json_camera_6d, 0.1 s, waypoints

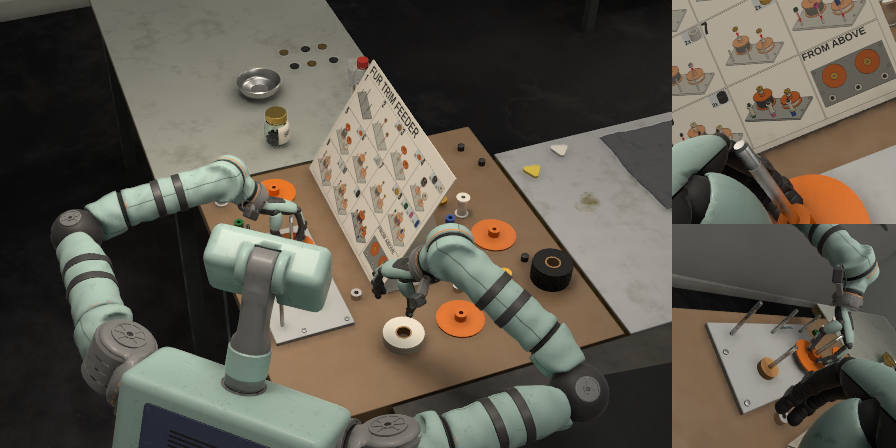R 101 134 1750, 0 73 68, -72 -47 50, 54, tips 12 6 104, 18 72 106, 4 73 105. L -87 36 1998, 19 88 44, -82 39 -42, 17, tips 14 -24 104, 17 -52 105, 4 -53 105. Base. Camera 1428, 0 -73 -68
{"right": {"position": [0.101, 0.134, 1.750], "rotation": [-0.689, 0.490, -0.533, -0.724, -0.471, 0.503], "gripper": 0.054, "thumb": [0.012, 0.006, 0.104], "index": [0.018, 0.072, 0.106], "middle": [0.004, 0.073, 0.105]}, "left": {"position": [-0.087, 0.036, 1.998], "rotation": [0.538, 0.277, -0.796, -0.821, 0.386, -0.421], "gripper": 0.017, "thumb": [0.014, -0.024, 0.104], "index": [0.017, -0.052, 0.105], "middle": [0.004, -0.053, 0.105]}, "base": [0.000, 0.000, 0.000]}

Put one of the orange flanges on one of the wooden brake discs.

{"right": {"position": [0.101, 0.134, 1.750], "rotation": [-0.683, 0.494, -0.538, -0.731, -0.464, 0.501], "gripper": 0.055, "thumb": [0.013, 0.006, 0.104], "index": [0.018, 0.072, 0.106], "middle": [0.004, 0.073, 0.105]}, "left": {"position": [-0.086, 0.037, 1.998], "rotation": [0.539, 0.277, -0.796, -0.821, 0.385, -0.421], "gripper": 0.002, "thumb": [0.014, -0.026, 0.104], "index": [0.017, -0.051, 0.105], "middle": [0.004, -0.052, 0.105]}, "base": [0.000, 0.000, 0.000]}
